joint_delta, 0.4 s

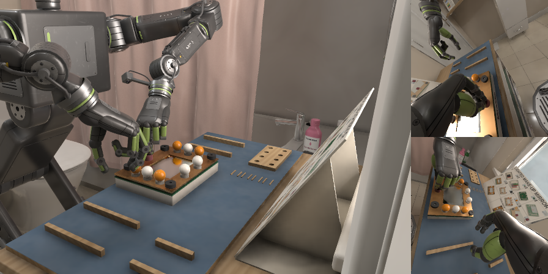R joints 107 65 -112 112 102 -46 -13, 451 -212 139, -1 0 -100, 58 82 -1, 37, tips 15 21 124, 24 73 125, 6 73 125, -10 40 66, -21 39 59. L joints 107 30 -122 124 63 -29 39, 356 -4 80, 1 -1 -100, -34 94 -1, 0, tips 15 -38 125, 23 -49 125, 6 -50 124, -10 -40 65, -21 -39 59. Torso joints 360. Base. Camera 894 -661 423, -46 82 -34, 87 50 3

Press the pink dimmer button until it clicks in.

R499499500497502499498501m500500500r500500499l500500500 L489499496496483502508500t501490497i500504499m500503500r500500496l501500497 B500500500
